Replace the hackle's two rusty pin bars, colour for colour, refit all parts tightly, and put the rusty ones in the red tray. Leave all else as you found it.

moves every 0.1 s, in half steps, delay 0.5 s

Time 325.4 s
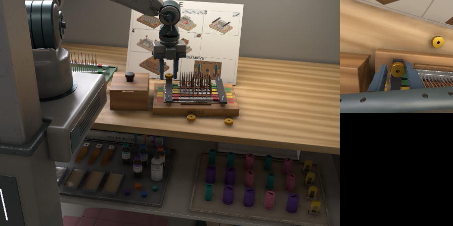C529 R504664604500600500600499497036e422575598

R500500500500550500500
R500502500500514500464
hold
hold
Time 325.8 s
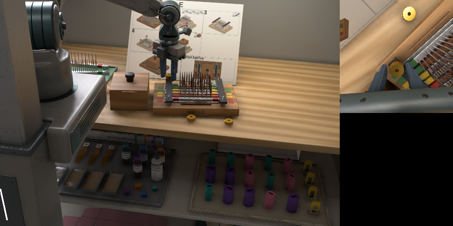C529 R504664604501600499560499420036e421577598

R500500500
R500498500500474500500
R500498500500426500500e499494499
R500498500500392500500e499494499
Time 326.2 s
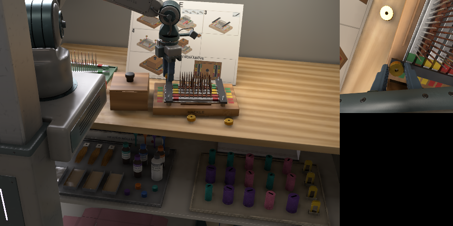C529 R504664604500600500540499408026e421577598

R500498500500380500500e500496500
R499498501500378500500
R499498501501378501500e501488499
R497498503501378501500
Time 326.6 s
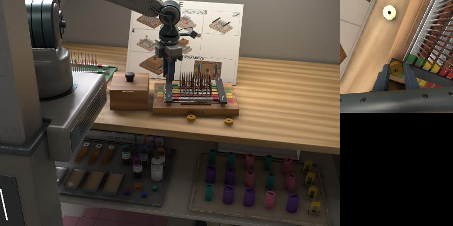C529 R504664604501600499561499420026e421576598

R497498503500378500500e501490499
R494498503500378503500e500494500
R494498503500376503500
R492498503500376503500e501488499
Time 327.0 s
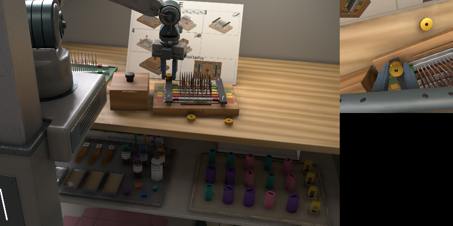C529 R505664603501600499600499495026e422575598

R492496503500378503500e501490499
R490496502500378503500e500484497
R492496500500378503500e503482497
R490496499499378501500
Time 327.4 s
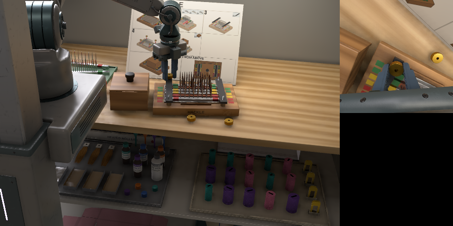C529 R505664604502600499568499574026e423573598

R490496499499378501500e506482497
R491496497497378503500e506484497
R491496497497378503500e506484497
R493496496497378503500e508482497
